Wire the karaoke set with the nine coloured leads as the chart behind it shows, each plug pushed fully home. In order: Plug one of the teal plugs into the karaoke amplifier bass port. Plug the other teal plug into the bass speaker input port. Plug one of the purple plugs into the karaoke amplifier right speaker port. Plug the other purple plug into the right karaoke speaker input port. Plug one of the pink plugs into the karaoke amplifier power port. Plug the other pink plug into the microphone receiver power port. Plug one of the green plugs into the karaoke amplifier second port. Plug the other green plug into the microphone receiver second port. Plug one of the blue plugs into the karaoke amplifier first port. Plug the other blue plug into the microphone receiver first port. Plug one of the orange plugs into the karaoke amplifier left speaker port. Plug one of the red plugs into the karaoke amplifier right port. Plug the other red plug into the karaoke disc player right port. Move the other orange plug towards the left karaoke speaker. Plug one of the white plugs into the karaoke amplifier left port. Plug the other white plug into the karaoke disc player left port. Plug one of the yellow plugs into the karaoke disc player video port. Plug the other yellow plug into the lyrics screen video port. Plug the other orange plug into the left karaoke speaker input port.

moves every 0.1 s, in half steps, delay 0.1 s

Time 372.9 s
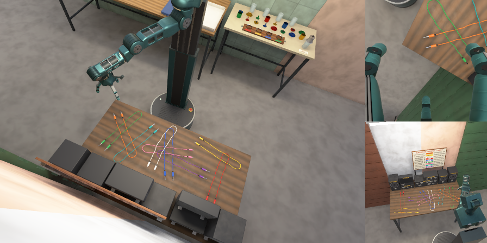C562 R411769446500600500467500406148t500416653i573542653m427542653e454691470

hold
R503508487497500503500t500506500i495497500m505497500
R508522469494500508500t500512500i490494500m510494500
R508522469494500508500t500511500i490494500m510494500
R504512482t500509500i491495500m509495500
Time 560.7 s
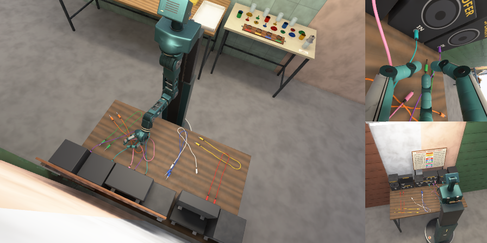C562 R440816371418542461444455569021t500481653i516509653m484509653e512784461

R475520543503536492500
R473522544501536493500
R473522544501534493500
R475522542501534493500
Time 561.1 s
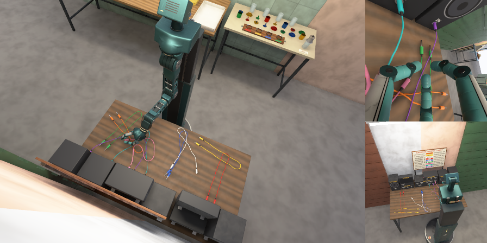C562 R433821382413548487464457583021t500481653i516509653m484509653e511784460

R473524542501536493500
R473526542499536494500
R473528542499534494500
R477526538499530494500
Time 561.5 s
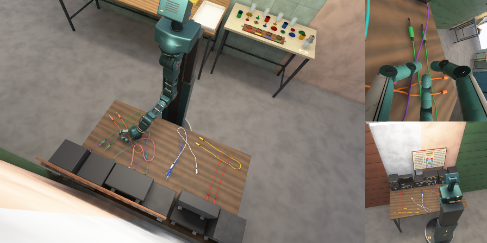C562 R428826391415552507482458589021t500481653i516509653m484509653e510784458

R481526532500526496500
R485526522501518497500
R491524515499512498500
R497514508499506498500
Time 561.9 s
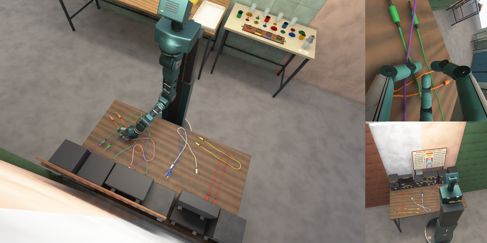C562 R424832398420555523497458591021t500481653i516509653m484509653e508784454

hold
hold
R501482502498500496500t500499500
R501464508498500490500
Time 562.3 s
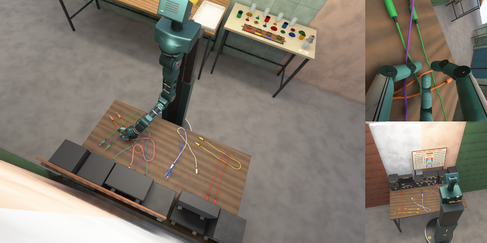C562 R423834399421556525499458591021t500481653i516509653m484509653e507784454

R483458525494502481500
R461462536491502475500
R453470538491500475500
R455478533493498479500
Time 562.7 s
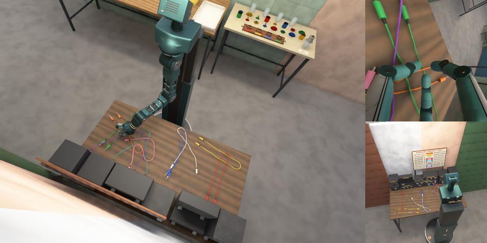C562 R420826404429566523495463593021t500480653i516509653m484509653e507784454

R465486526495500483500
R475490517497500488500
R487494510499500494500
hold
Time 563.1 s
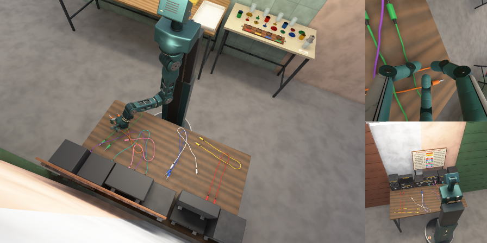C562 R412823410438576519489468594021t500480653i516509653m484509653e502784450

hold
hold
B496500500
B486500500
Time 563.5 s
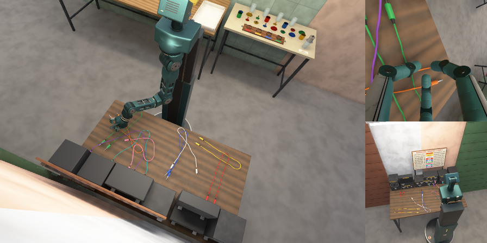C562 R412823410438576519489468594021t500480653i516509653m484509653e501784450

B475500499
B473500498
B483500497
hold
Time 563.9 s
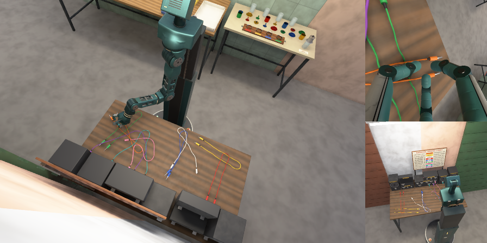C562 R416822420438576519489468594021t500480653i516509653m484509653e505784459

hold
hold
hold
hold
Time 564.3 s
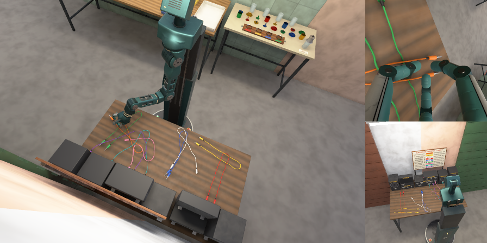C562 R415823418439576520490467594021t500480653i516509653m484509653e505784459

hold
hold
hold
hold
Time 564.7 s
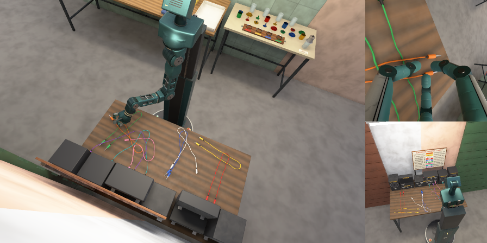C562 R416822419438576519489468594021t500480653i516509653m484509653e505784459

R516502486502494504500t500501500
R535504476501488508500
R551510462503480512500
R561512449503476516500
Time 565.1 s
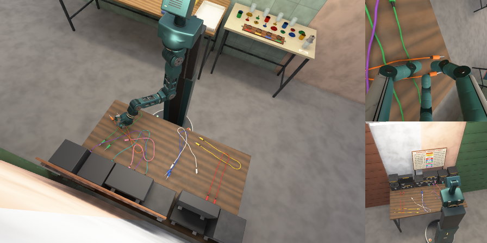C562 R420823415435574516485466593021t500481653i516509653m484509653e508784460

R565514443503474516500
R565516443503474516500
R566520445501474517500
R564522448498474516500
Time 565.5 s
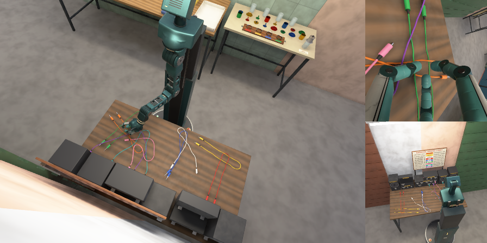C562 R436827401423563503471461587021t500481653i516509653m484509653e515784468

R556524454499478513500
R547526462499482512500
R530528474499486507500
R516526486499492503500
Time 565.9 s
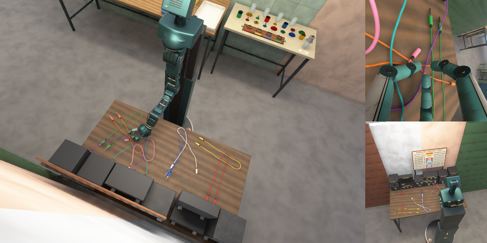C562 R445831393418556492463458583021t500481653i516509653m484509653e515784471

R507514495
hold
R500500500
R500500500
R497500499t500503500i497498500m503498500
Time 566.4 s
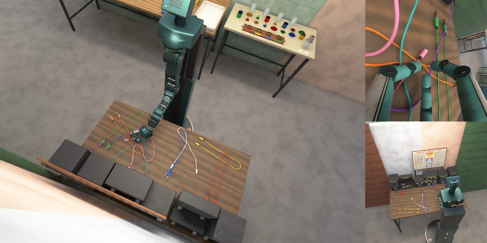C562 R447834392418556490462458583021t500481653i516509653m484509653e515784472

R484502494501498493500t500502499i497498499m503498499
R467506490501498487500t500506497i492496496m508496496
R461506486502498484500t500501500i499499500m501499500
R460506485503498486500t500503500i496498499m504498499
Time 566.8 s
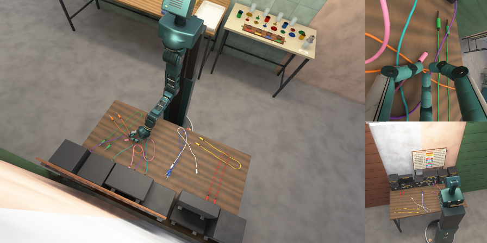C562 R442835391421561490459461582010t500486651i511506651m489506651e514784468

R460504485503498486500t500503499i496498498m504498498
R461506486502498484500t500499501i501500501m499500501
R473512492i503502502m496502502
R486518497
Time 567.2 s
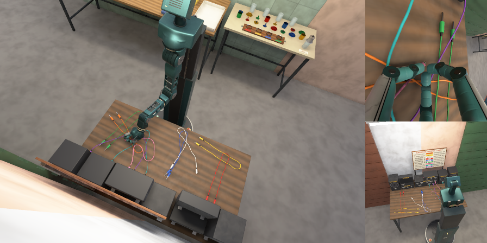C562 R434837387429570489453464581010t500486652i511506652m489506652e508784459

R496516500
R497510499
hold
hold
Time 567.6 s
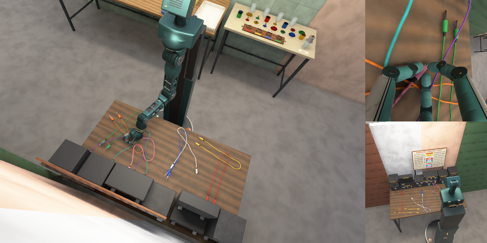C562 R433840387429569490453464581013t500485653i512507652m487507652e507784458

Rt500503500i498499500m502499500
Rt500505500i496498500m504498500
Rt500501500i499500500m501500500
Rt500503498i496498497m505497497
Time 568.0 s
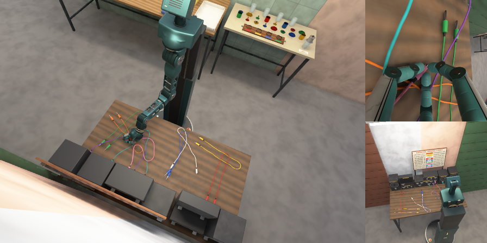C562 R433840387429569490453464581009t500487653i510506652m488507653e507784458

Rt500504497i495497497m506497496
R490500498t500505498m506496497
R480500498i497498499
R472502497t500503499
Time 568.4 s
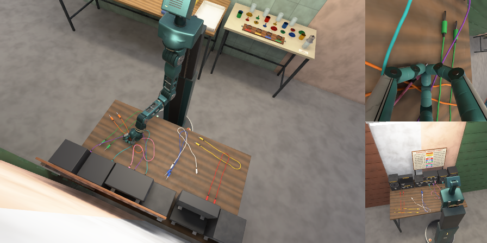C562 R431840387429569489453464581002t500490651i506504650m491505651e506784457

R472502497i498499499
R472502497
R474502496
R474502496i497498499m505497498
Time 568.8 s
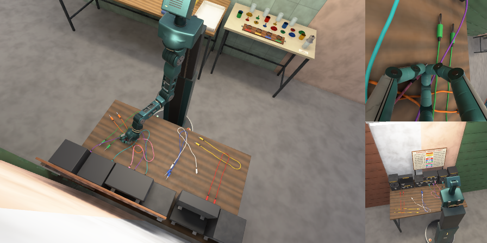C562 R426840386429569489453464581002t500490651i506504650m491505651e504784455

R475502498
R484502498t500501499i500500499m503499498
Rt500498500i504502501m499501500
Rt500496501i507504502m496502501
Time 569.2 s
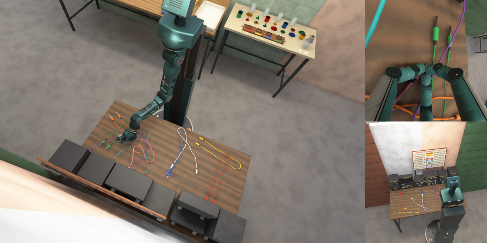C562 R422840386429569490453464581002t500489651i506504650m491505651e501783453

Rt500495501m496503501
Rt500496501
R500498500t500494502i504502501m496502501
R500488500t500494501i504502500m496502500
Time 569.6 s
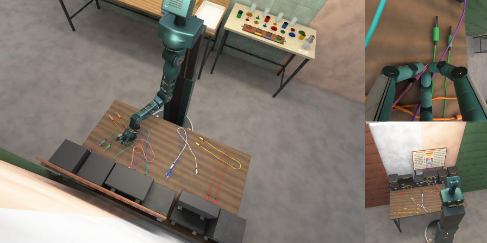C562 R422840386429570490453464581013t500485652i512507652m487507652e501783452

R503478501t500497500m497502500
R518482507499500507500i502501500m498501500
R535488511499500512500
R544490516498500516500
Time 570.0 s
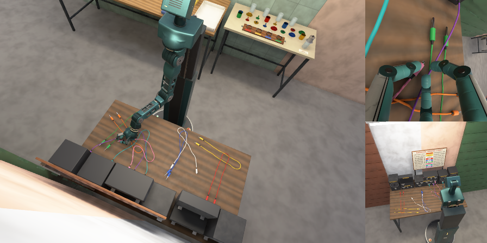C562 R425837387427567489454463581021t500481652i516509652m484509652e503783454

R544490516496500517500
R544494516498500516500
R541494513497500514500
R526496508
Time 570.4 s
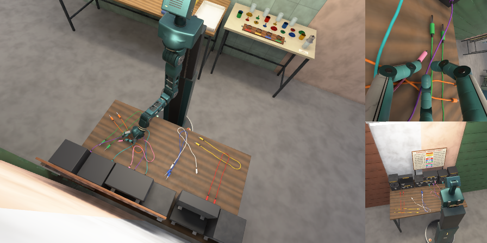C562 R435834390419557488459459582021t500481652i516509652m484509652e512784465

R508498503499500503500
R500500500
hold
R497502499
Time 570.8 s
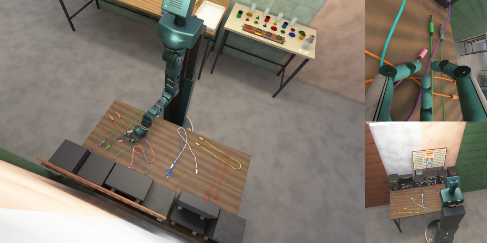C562 R436834391418556488460459582021t500481652i516509652m484509652e513784466

R484502494500498500500
R470504487503496501500
R463506481503494501500
R463508481500494500500
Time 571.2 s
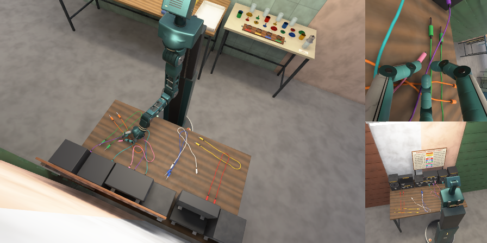C562 R432835389418556487458458581021t500481652i516509652m484509652e512784464

R467512488
R475518493
R486522497
R493522499
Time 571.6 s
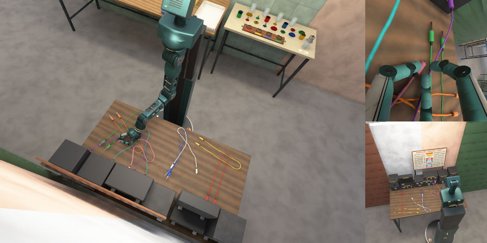C562 R426838386418556485457458580021t500481652i516509652m484509652e507784459

R497518499
R500512500
R500508500
hold
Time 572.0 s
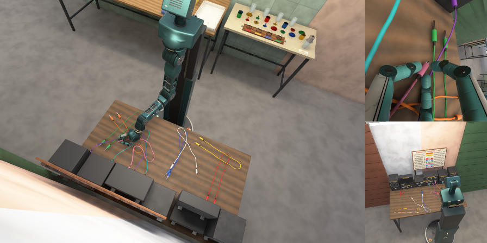C562 R425840386418555485457458580020t500482652i516509652m484509652e506784457

hold
Rt500502500i498499500m502499500
Rt500504500i496498500m504498500
hold
Rt500504500i496498500m504498500
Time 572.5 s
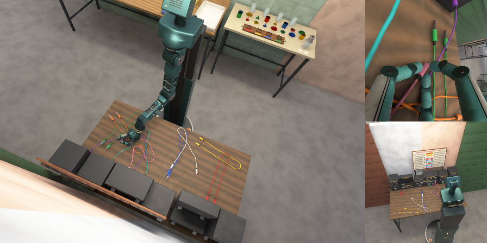C562 R425841386418556485457458580015t500485652i514508652m486508652e506784457

Rt500499500i499499499m501499499
Rt500504498i495497497m506497497
Rt500507497i491495495m510494495
Rt500509496i490494495m512493494
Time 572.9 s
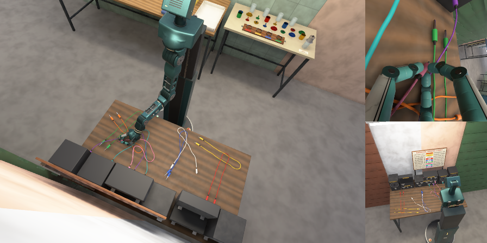C562 R425841386418556485457458580010t500486652i509505651m488507652e506784457

Ri493496497
R500498500
R499492498
R499482498
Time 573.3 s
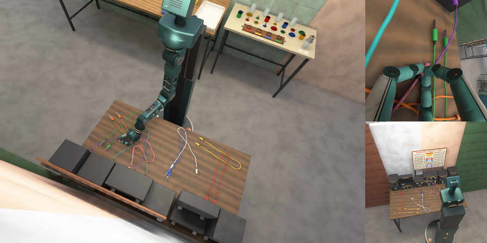C562 R425840386418556485456458580003t500487652i503502648m489507652e506784457

R502472499t500505498i502501501m507496497
R503466501
R501464502
R500478500t500503499i503502502m504497498
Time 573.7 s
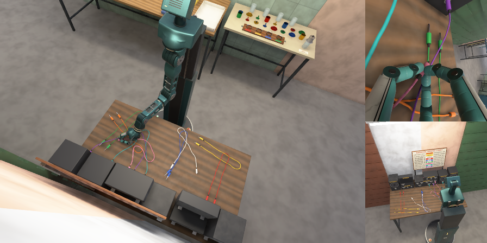C562 R425834386419556485456458580005t500486652i504502648m488507652e507784458

R499492498
hold
Rt500504498
R500498500
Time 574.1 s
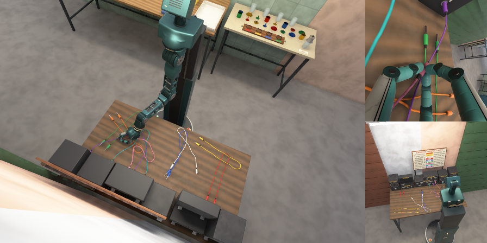C562 R425832386418556485456458580007t500486652i506504650m488507652e507784459

R498486501
R496474502500496500500
R490460502502488499500
R483452501502482499500
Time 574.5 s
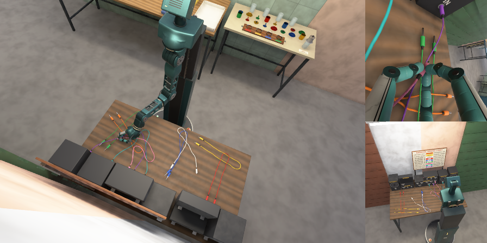C562 R424829386419556483455458579007t500486652i506504650m488507652e507784459

R477456501500474500500
R472468501500468500500
R469478503500466500500
R469486503500466500500
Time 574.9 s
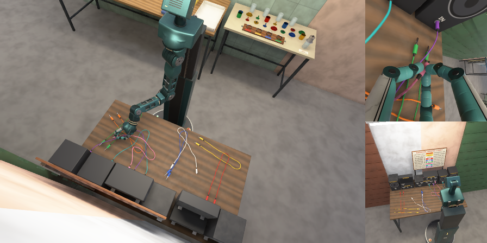C562 R419820386425556464437458565007t500486652i507504650m488507652e504784457

R469494503500464500500
R468500501500464500500
R468506501500466500500
R468512501500466500500t500504498m505497497
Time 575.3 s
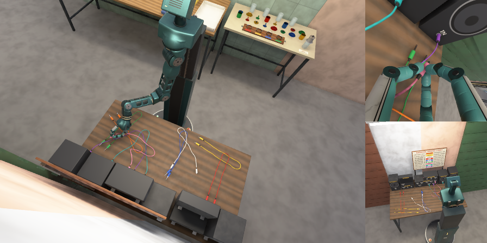C562 R412819386437556446422458547007t500486652i507504650m488507652e494782454

R470524502499466498500
R472534501499468498500
R479538503500478500500m504497498
R487538501502488499500
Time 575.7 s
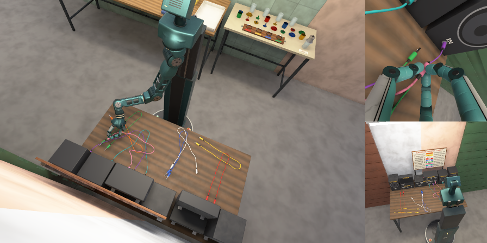C562 R407825386450556433414459530007t500486652i507504650m488507652e484779452

R496532500502494499500
R500522500
hold
R500502500
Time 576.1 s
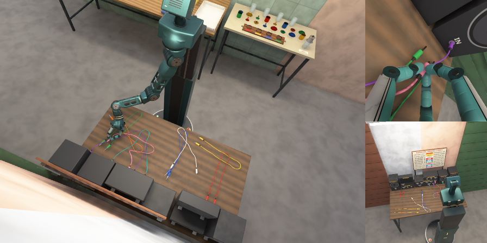C562 R406831386453556432413459526007t500486652i507504650m488507652e479777451

hold
hold
R496504486
R492506471
R489510459501502502500
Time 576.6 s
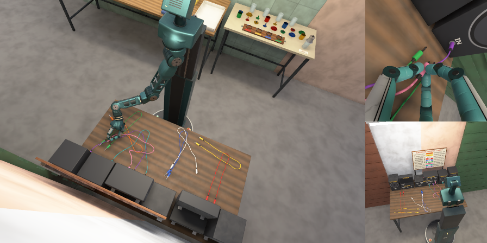C562 R406832384453556432413459526007t500486652i507504650m488507652e478777451

R487512455
R489514461500502500500
R492512471t500505498i499499499m506496497
R495512483500502500500t500504498i500500499m505497497
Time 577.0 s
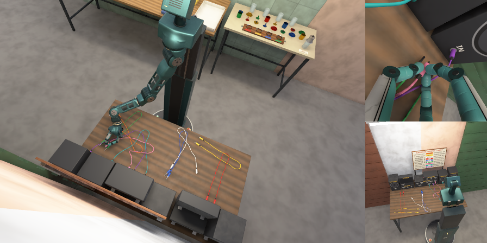C562 R403835375452556433413458527007t500486652i506504650m488507652e472773445

R499514492t500504499m505497498
R498514496i501500501
R499512498
R500514500t500502499i502501501m503498498
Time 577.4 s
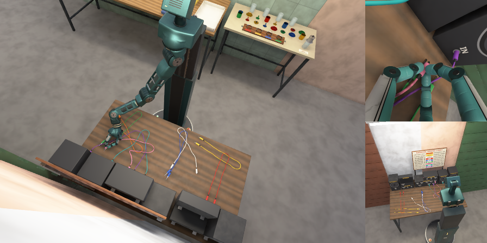C562 R402837373451556433414458528007t500486652i507504650m488507652e470772443

R501516502t500500499i505503501m500500499
Rt500498500i506504502m498501500
R502510499
Rt500498500i503502501
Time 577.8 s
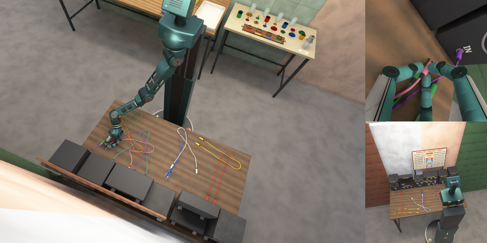C562 R402840374451556433414458528014t500485652i512507652m487508652e469771443

Rt500502499i498499499m503498499
R501500502t500505498i494497497m506496497
R501496502i495497498m505497498
R500492500
